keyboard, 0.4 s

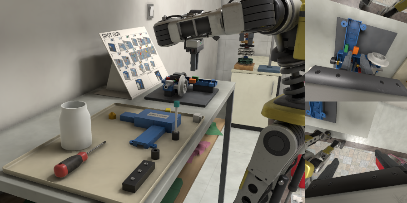R 436 170 1447, 0 100 0, -4 0 100, 110. L 181 270 1299, 0 100 0, -39 0 -92, 26. Base. Camera 391, 0 31 95, 100 -1 0

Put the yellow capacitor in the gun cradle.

L> a24 r11 s54 q3 z17
